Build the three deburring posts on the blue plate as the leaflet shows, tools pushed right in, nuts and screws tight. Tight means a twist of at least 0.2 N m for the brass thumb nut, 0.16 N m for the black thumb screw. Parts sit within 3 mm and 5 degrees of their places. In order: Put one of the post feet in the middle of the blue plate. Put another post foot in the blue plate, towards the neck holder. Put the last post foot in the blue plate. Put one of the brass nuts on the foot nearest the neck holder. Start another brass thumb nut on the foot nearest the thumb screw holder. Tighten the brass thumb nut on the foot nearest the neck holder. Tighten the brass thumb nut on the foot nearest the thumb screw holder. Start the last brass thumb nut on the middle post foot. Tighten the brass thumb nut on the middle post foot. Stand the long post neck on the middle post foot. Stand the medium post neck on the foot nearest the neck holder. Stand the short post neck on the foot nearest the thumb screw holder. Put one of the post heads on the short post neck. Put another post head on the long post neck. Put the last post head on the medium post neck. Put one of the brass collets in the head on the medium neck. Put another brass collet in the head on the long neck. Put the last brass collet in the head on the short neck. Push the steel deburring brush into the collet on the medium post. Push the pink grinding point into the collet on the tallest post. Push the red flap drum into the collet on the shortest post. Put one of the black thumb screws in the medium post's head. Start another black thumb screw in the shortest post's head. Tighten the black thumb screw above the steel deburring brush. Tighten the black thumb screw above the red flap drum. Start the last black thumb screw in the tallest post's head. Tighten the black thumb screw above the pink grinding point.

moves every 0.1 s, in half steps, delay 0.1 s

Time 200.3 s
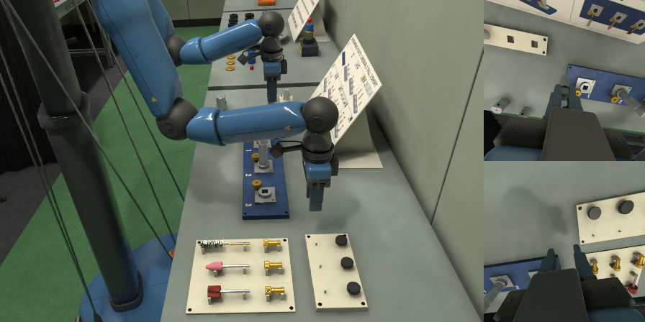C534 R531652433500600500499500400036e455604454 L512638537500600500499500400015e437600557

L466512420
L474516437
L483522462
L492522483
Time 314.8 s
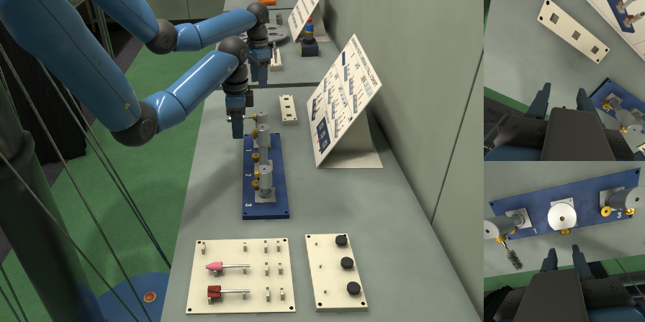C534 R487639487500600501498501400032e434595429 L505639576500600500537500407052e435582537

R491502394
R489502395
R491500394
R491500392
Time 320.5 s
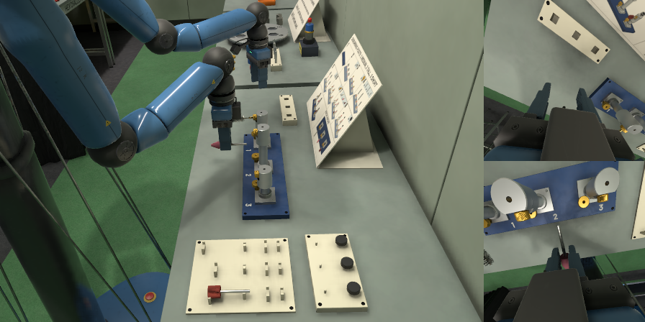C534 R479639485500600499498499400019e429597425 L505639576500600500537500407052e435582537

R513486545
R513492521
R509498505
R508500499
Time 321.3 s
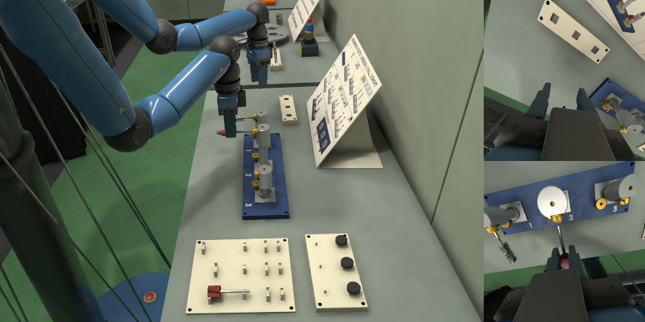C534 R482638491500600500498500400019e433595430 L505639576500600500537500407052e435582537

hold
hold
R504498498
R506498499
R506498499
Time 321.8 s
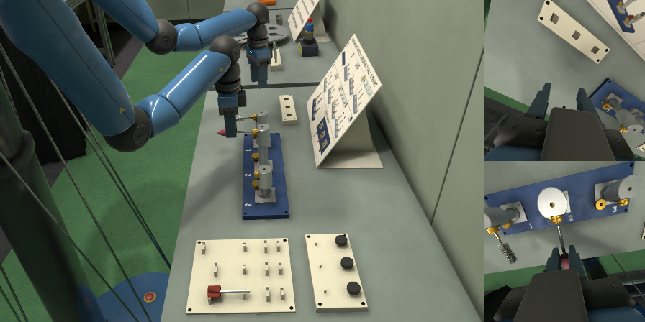C534 R483637491500600500498500400019e433594430 L505639576500600500537500407052e435582537

R508500499
R510500501
R508498501
R504498500
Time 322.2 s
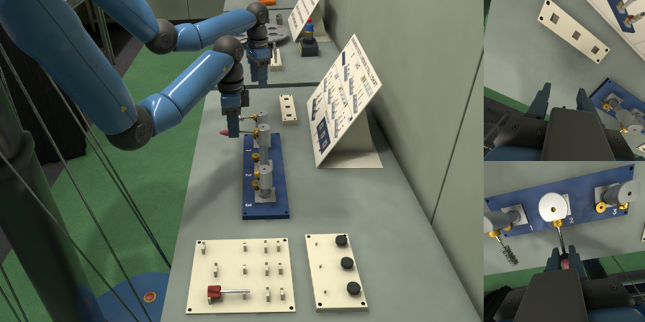C534 R485638491500600500498500400019e434594431 L505639576500600500537500407052e435582537

hold
hold
R506500499
R514500500
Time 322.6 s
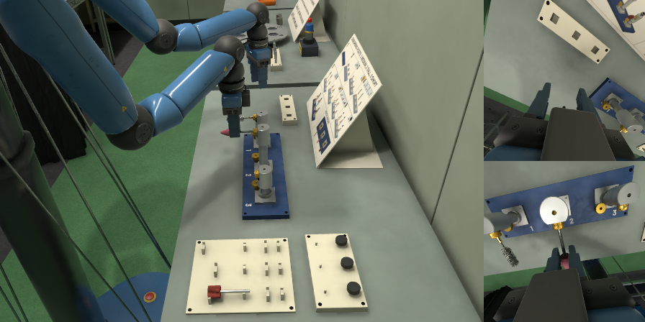C534 R485638491500600500498500400019e435594431 L505639576500600500537500407052e435582537

R518498500
R516498500
R518500500
R518498500
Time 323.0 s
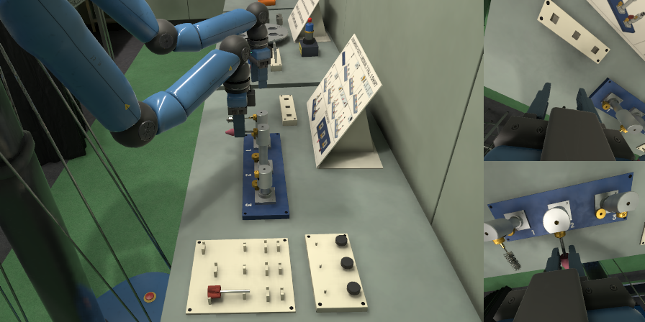C534 R490638491500600500498500400019e437593432 L505639576500600500537500407052e435582537

R516498500
R514498498
R508498499
hold
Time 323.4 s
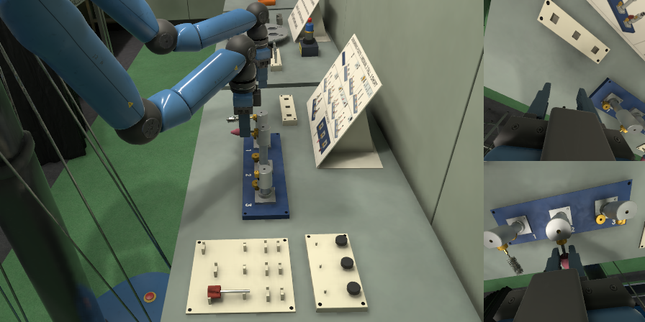C534 R492638491500600500498500400019e439592433 L505639576500600500537500407052e435582537

hold
R500498500500500500517
hold
hold
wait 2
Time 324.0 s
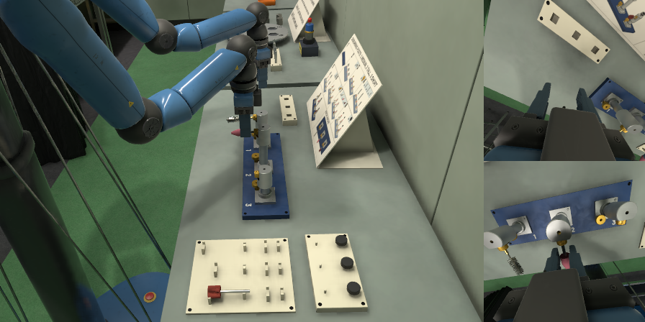C534 R492637491500600500498500400035e439592433 L505639576500600500537500407052e435582537

hold
hold
R498486500
R498472498
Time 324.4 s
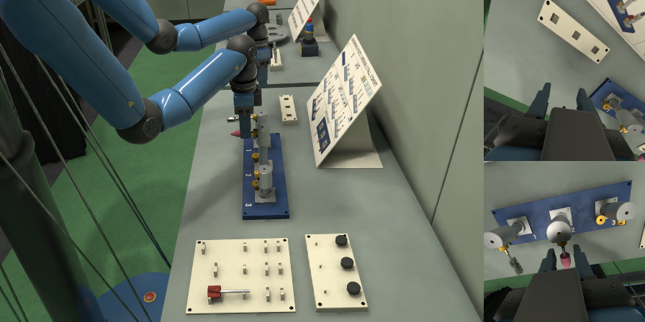C534 R492637491500600500498500400036e439592433 L505639576500600500537500407052e435582537

R497470490
R495476476
R492490453
R489506429
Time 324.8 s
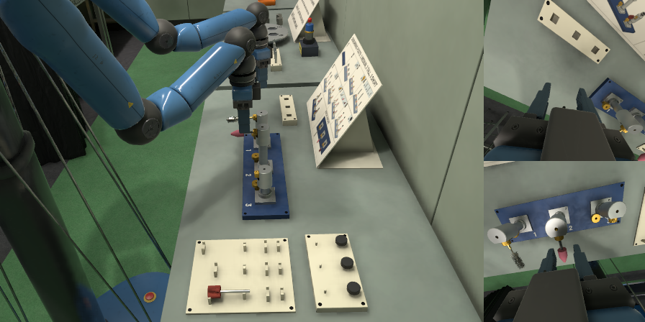C534 R492631487500600500498500400036e437594430 L505639576500600500537500407052e435582537

R487516413
R486522405
R486524403
R486524403
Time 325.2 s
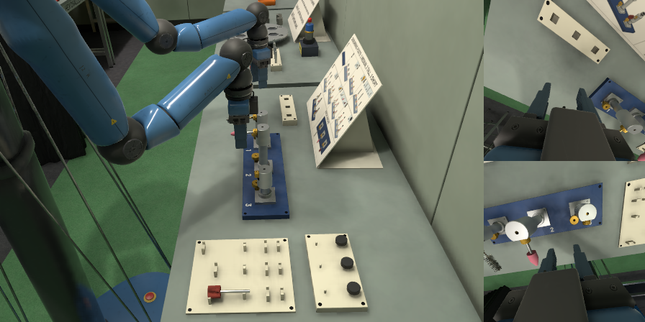C534 R489635468500600500498500400036e428598417 L505639576500600500537500407052e435582537

R486524405
R486524405
R486524403
R486524403
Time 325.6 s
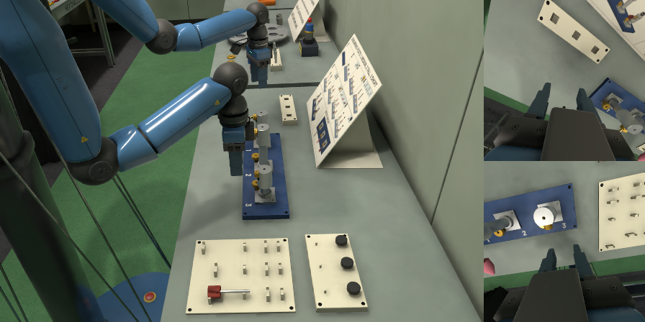C534 R486641447500600500498500400036e416600407 L505639576500600500537500407052e435582537

R486524403
R486524403
R486524403498502498500
R486524403
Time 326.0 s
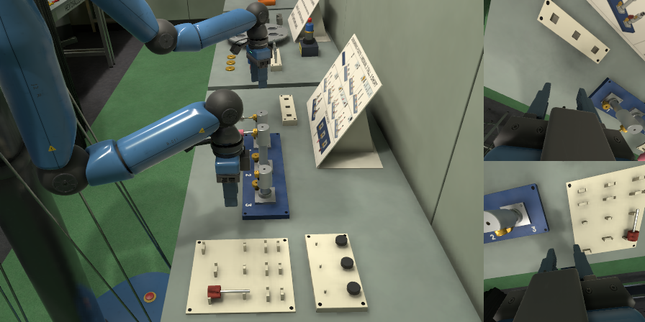C534 R482646425500600501498501400036e405600404 L505639576500600500537500407052e435582537

R486524403
R488524403
R488524403
R488524403
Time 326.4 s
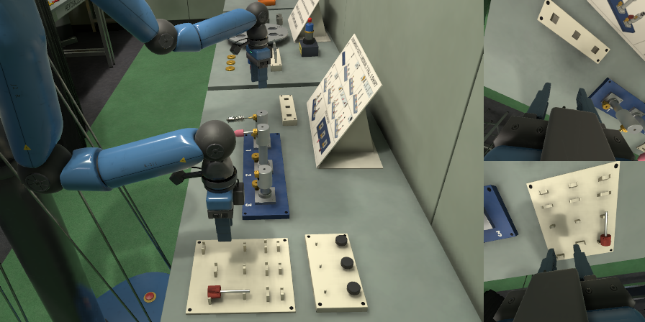C534 R479651404500600501497501400036e399599407 L505639576500600500537500407052e435582537

R489526409
R488526419
R493526442
R496526466
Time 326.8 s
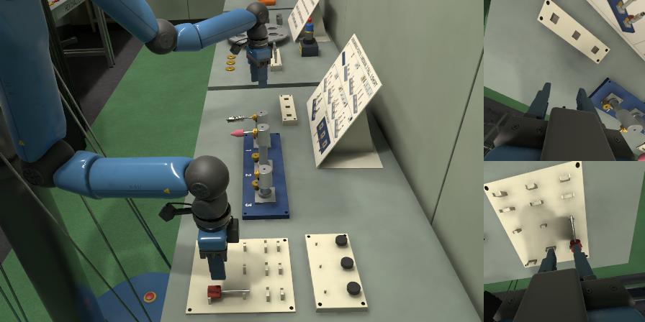C534 R476657385500600501497501400036e401599410 L505639576500600500537500407052e435582537

R500520484
R501512494
R502506500
hold
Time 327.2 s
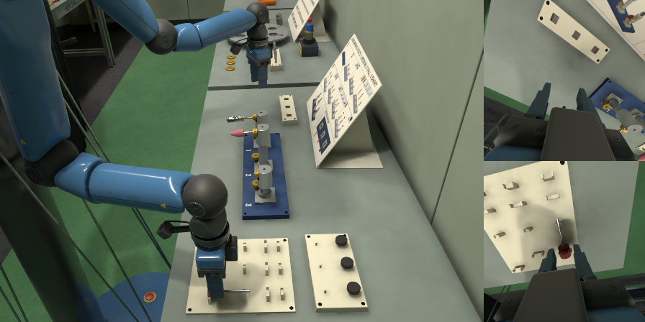C534 R476661382500600500497500400036e401599410 L505639576500600500537500407052e435582537

R500500500
hold
hold
R500512500
R498522502
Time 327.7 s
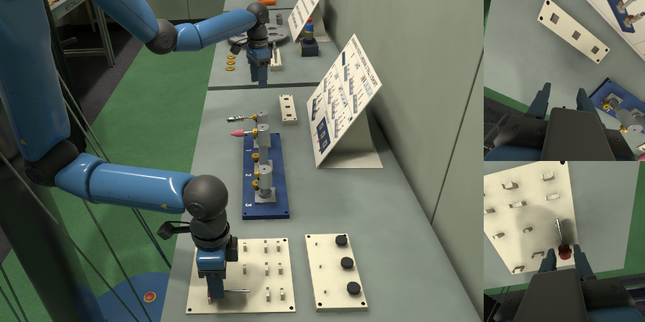C534 R476662382500600500497500400036e401599410 L505639576500600500537500407052e435582537

R498526502
R498524500
R500514500
hold
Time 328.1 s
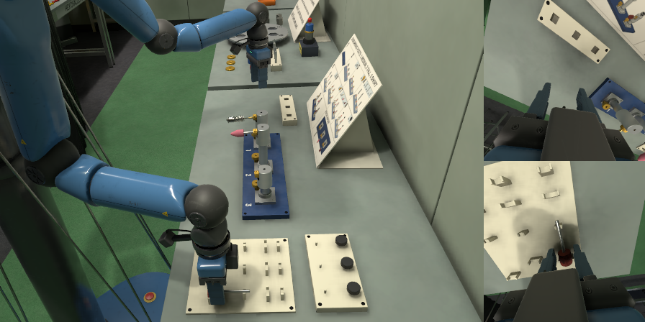C534 R476667382500600500497500400036e401599410 L505639576500600500537500407052e435582537

hold
R500500500500500500464
hold
hold
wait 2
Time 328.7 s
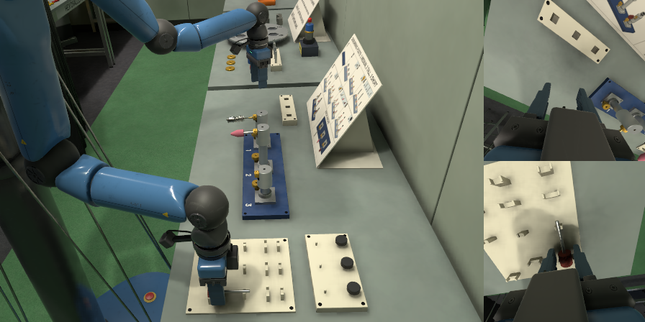C534 R476667382500600500497500400025e401599410 L505639576500600500537500407052e435582537

hold
R500496500
R500486500
R499476506
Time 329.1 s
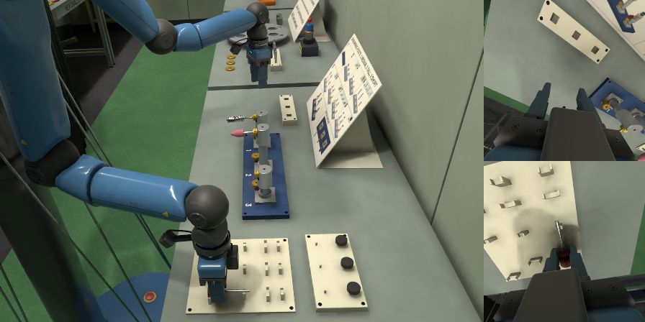C534 R476666382500600500497500400024e401599410 L505639576500600500537500407052e435582537

R499470526
R500470550
R499476577
R499482593
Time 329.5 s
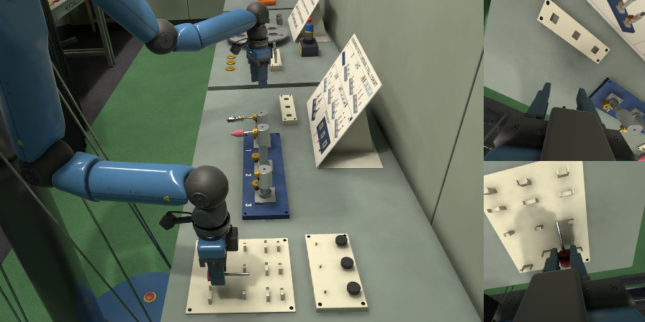C534 R476660393500600499497499400024e398599408 L505639576500600500537500407052e435582537

R498484601
R498484601
R500484603
R500484603
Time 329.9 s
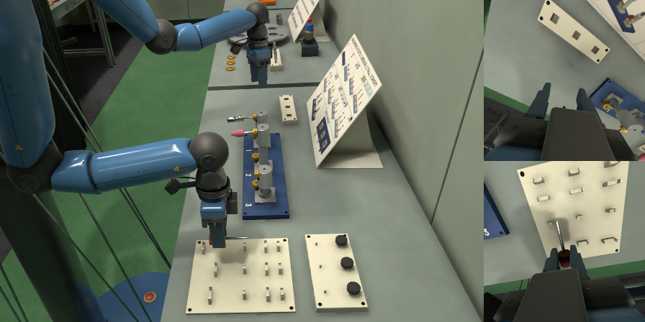C534 R476656415500600499497499400024e397599403 L505639576500600500537500407052e435582537

R500484603502498502500
R500484601
R500486603
R500486603
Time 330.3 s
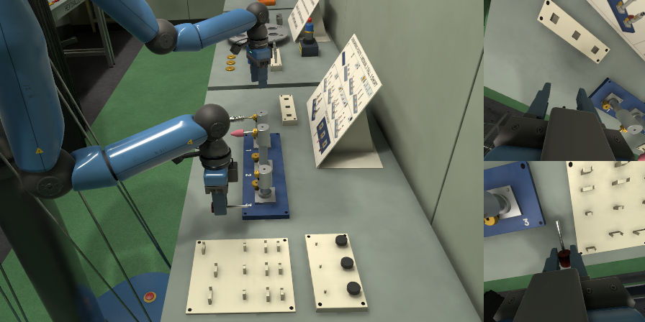C534 R476653438500600499498499400024e406600402 L505639576500600500537500407052e435582537

R502484597
R505486588502500500500
R510490567
R513492541
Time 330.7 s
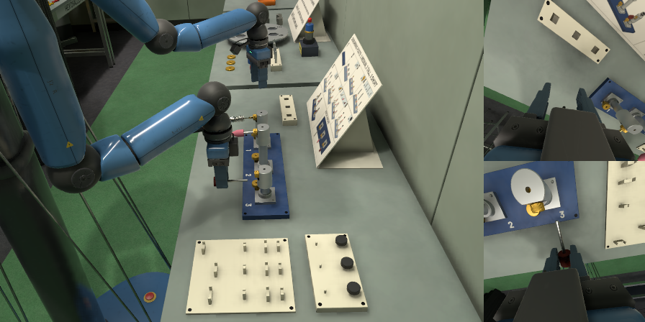C534 R477650456500600499498499400024e415600407 L505639576500600500537500407052e435582537

R512496519
R511498505
R508498499
R506500499
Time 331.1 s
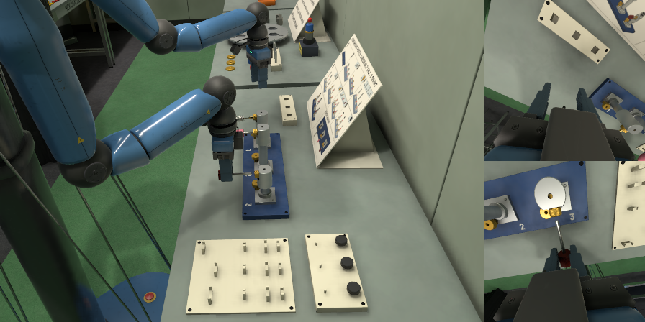C534 R480650458500600500498500400024e418600409 L505639576500600500537500407052e435582537

hold
hold
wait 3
R502498500
R504498500
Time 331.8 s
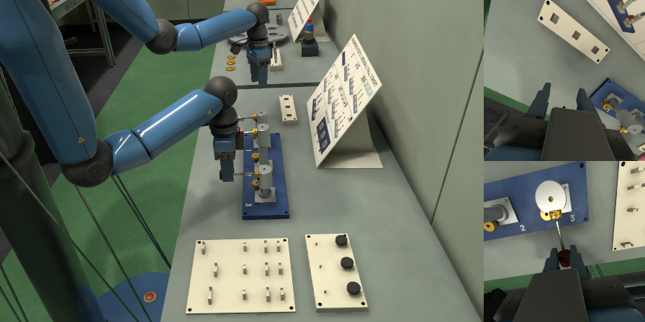C534 R480650459500600500498500400024e418600409 L505639576500600500537500407052e435582537

R506498499
R508500499
R508500499
R508498499
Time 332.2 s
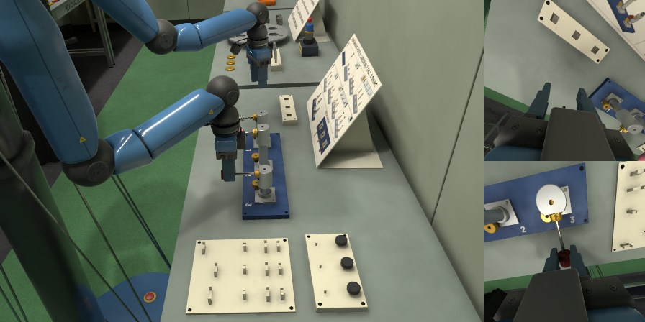C534 R482650458500600500498500400024e419600410 L505639576500600500537500407052e435582537

R506498499
hold
hold
hold
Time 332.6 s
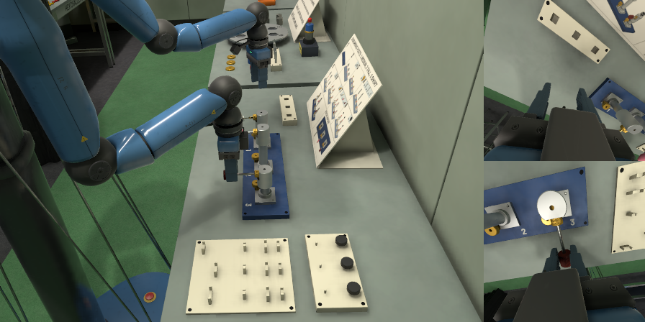C534 R483650458500600500498500400024e419600410 L505639576500600500537500407052e435582537

R506500501
R512500501
R516498500
R518498500
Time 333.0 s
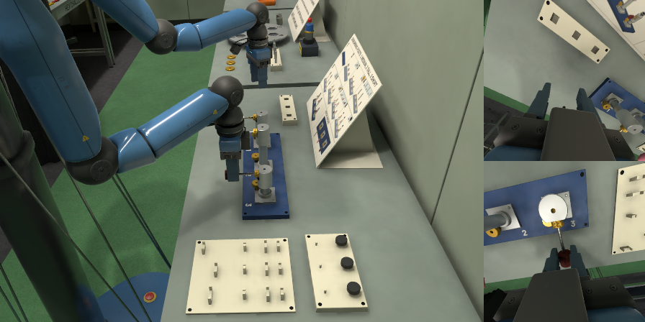C534 R484650458500600500498500400024e421600411 L505639576500600500537500407052e435582537

R518500500
R518500500
R516498500
R514498500
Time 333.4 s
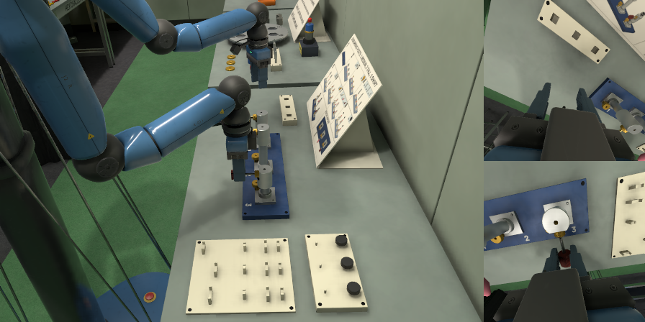C534 R489650458500600500498500400024e424599413 L505639576500600500537500407052e435582537

R508498499
hold
hold
R502500500500500500520
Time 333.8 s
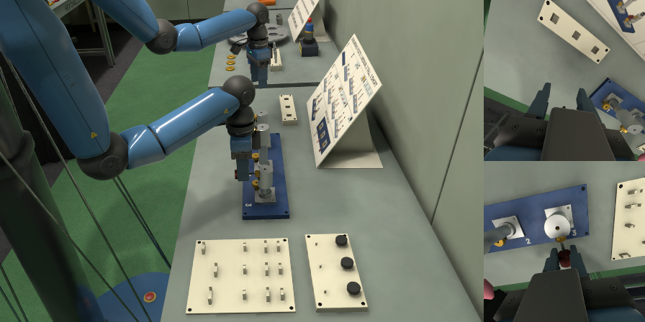C534 R490650458500600500498500400024e425599413 L505639576500600500537500407052e435582537

hold
hold
hold
hold
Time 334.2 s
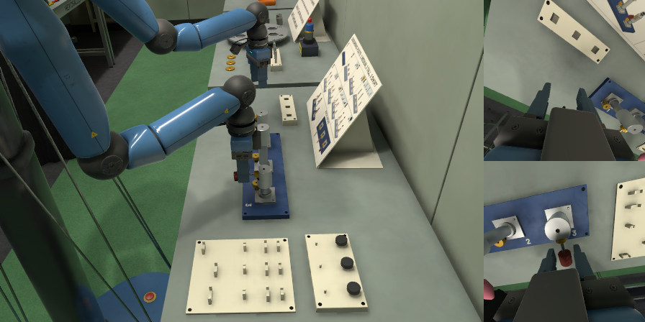C534 R490650458500600500498500400044e425599414 L505639576500600500537500407052e435582537

hold
R498496500
R496484500
R498474498
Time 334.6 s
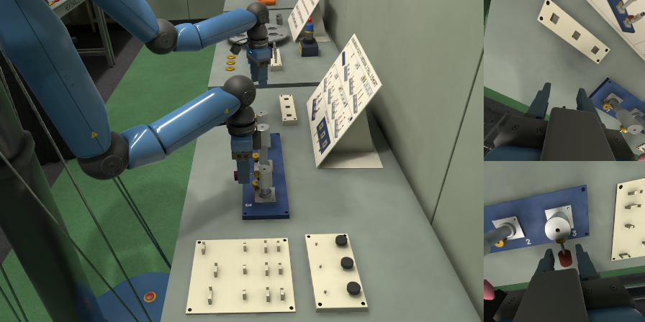C534 R490649458500600500498500400044e425599414 L505639576500600500537500407052e435582537

R503472496
R511474491
R527480475
R548484460
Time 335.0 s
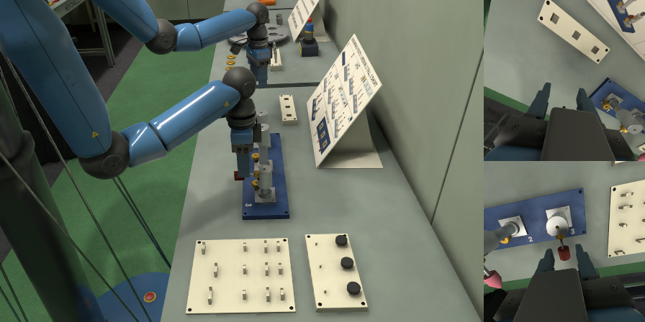C534 R492643457500600500498500400044e427599414 L505639576500600500537500407052e435582537

R564488448
R573488441
R577492438
R577494438
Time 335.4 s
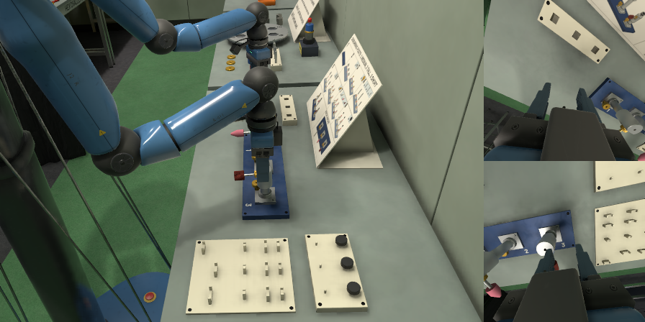C534 R506641445499600500498500400044e436597414 L505639576500600500537500407052e435582537

R577498436500500498500
R577504436
R575514438
R573524441
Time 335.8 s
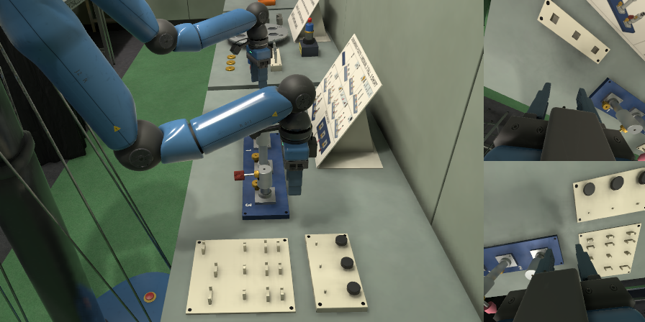C534 R523641431500600500498500400044e448593413 L505639576500600500537500407052e435582537

R570538443
R564550448
R555558455
R546558464
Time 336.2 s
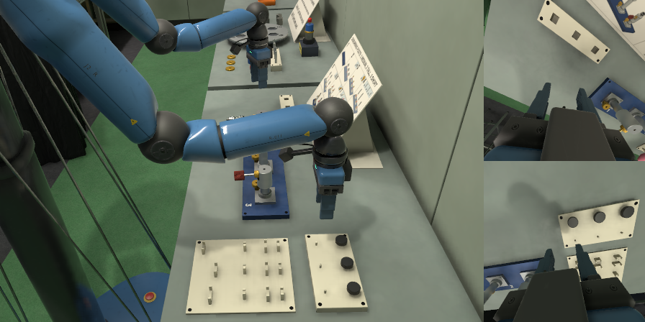C534 R538651418499600500498500400044e460587410 L505639576500600500537500407052e435582537

R529550476
R515538488
R506524497
R502510500
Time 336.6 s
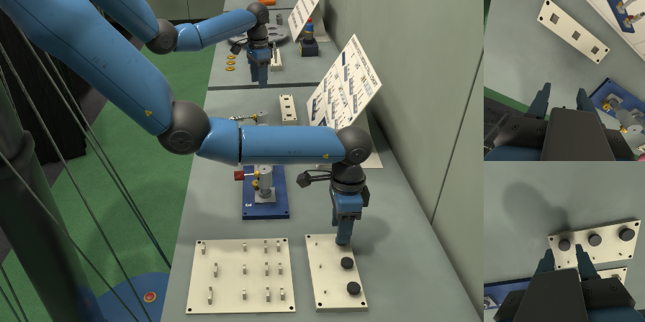C534 R544661414500600500498500400044e467583409 L505639576500600500537500407052e435582537

R498506502
R498504500
hold
R500500500
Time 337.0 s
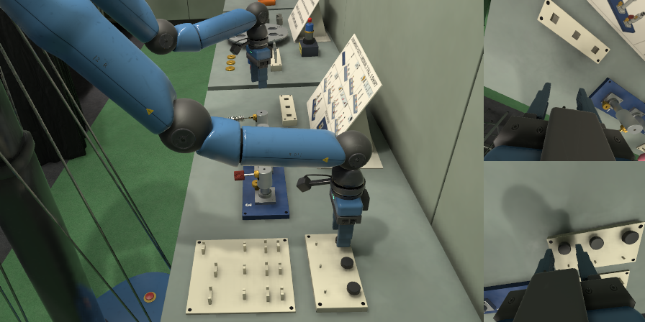C534 R544662414500600500498500400044e467583409 L505639576500600500537500407052e435582537

hold
hold
R500508500
R502518500
R504522500
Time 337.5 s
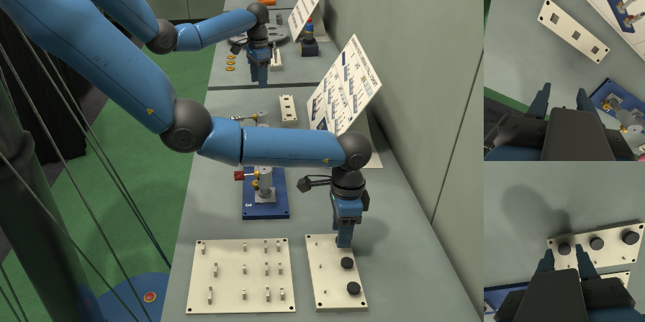C534 R544663414500600500498500400044e468582409 L505639576500600500537500407052e435582537

R504520500
R502510500
hold
hold
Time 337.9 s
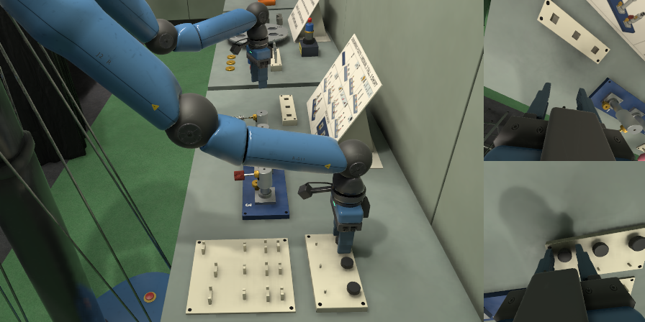C534 R545667414500600500498500400044e470580409 L505639576500600500537500407052e435582537

hold
R498500500500500500460
R500500500500500500460
R500500500500500500460
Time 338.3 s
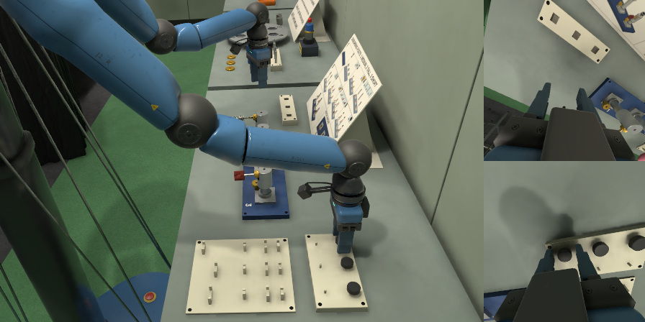C534 R545667414500600500498500400044e470581409 L505639576500600500537500407052e435582537

hold
hold
R500498500500500500472
hold
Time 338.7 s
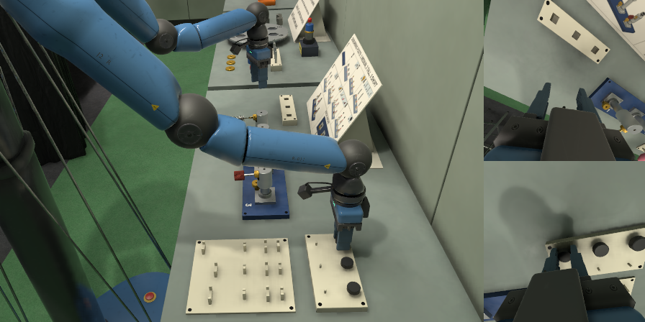C534 R545667414500600500498500400025e470580409 L505639576500600500537500407052e435582537

hold
R500492500
R500480500
R495468511500496500500
R491462529500488500500
